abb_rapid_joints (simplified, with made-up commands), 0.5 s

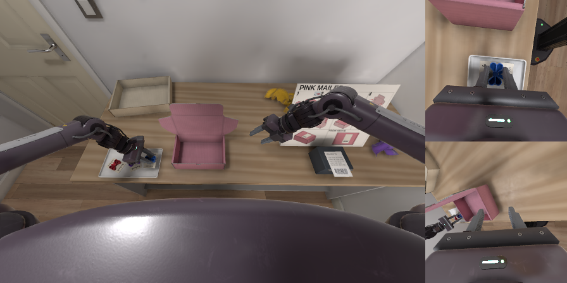R joints 57 70 -69 113 -59 4 148, 447 -191 1022, 13 50 -86, -31 -80 -51, 55. L joints 58 71 -89 95 -53 10 21, 406 301 894, 0 -40 -92, -100 0 1, 30. Torso joints 858. Base. Head 0 60. Camera 123 1 1552, 50 0 -87, 0 -100 0
T_ROB_R: MoveAbsJ [57.3,69.9,-69.3,112.7,-59.3,4.4,148.5], v10, fine, tool0;
T_ROB_R: g_MoveTo 55.3;
T_ROB_L: MoveAbsJ [57.7,71.1,-88.8,95.4,-52.9,9.6,21.0], v10, fine, tool0;
T_ROB_L: g_MoveTo 29.8;
Set_torso [858.2];
Set_base [0.0,0.0,0.0];
Set_head [0.1,60.0];

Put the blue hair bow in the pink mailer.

T_ROB_L: MoveAbsJ [64.0,64.1,-83.1,100.5,-62.5,6.1,32.7], v300, fine, tool0;
T_ROB_L: g_MoveTo 27.8;
